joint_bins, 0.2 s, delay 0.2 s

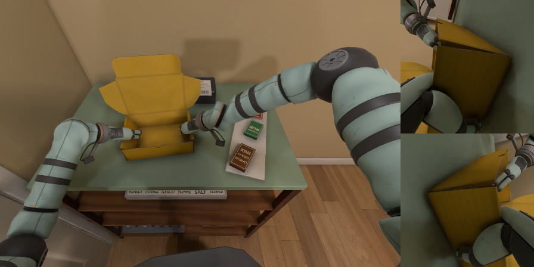R joints 100 34 -122 85 11 -7 59, 571 -34 17, 53 -5 -85, 5 100 -3, 4, tips 10 31 104, 17 47 104, 3 49 104. L joints 31 26 -7 88 83 -80 -58, 567 190 17, 53 -2 -85, -9 99 -8, 23, tips 11 -24 103, 17 -60 105, 3 -59 105. Torso joints 272. Base. Camera 120 -11 537, 64 -9 -76, -12 -99 1

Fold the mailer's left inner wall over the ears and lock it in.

128 129 128 129 128 127 128 0 128 128 128 128 128 128 128 128 128 127 129 131 130 135 129 127 20 128 126 127 128 129 128 128 129 128 128 128 128 128
